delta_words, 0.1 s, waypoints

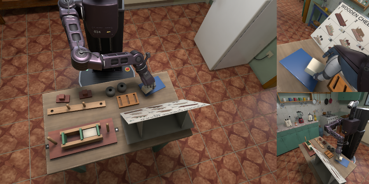R 160 912 529, 13 99 11, 63 0 -77, 39, tips 13 4 105, 13 75 105, 5 37 62, -8 34 55, -18 33 50. Base. Camera 986, 9 88 46, 99 -11 0

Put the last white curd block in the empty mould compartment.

R left 1 down 8 near 1 tipaway 0 close 6t500504500i500495500m500500500r500500500l500500500 B500500500
